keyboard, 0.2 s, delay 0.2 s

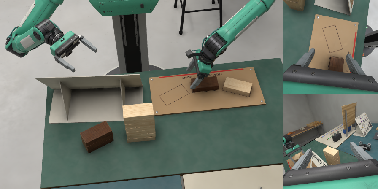R -282 1146 1075, 76 15 -63, -64 4 -77, 110. L 143 1389 1168, -43 90 -4, -9 0 100, 90. Base. Camera 1516, -4 79 61, 100 5 0

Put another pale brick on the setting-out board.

L> a33 r23 s30 e1 j3
